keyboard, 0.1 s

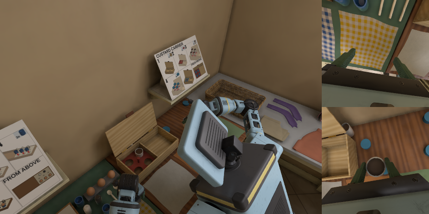R 179 983 1016, -42 84 34, 63 0 78, 52. L -130 992 435, 0 100 0, 67 0 75, 110. Base. Camera 1141, 0 65 76, 100 0 0

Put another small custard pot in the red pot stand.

R> a12 r1 s13 q2 x6
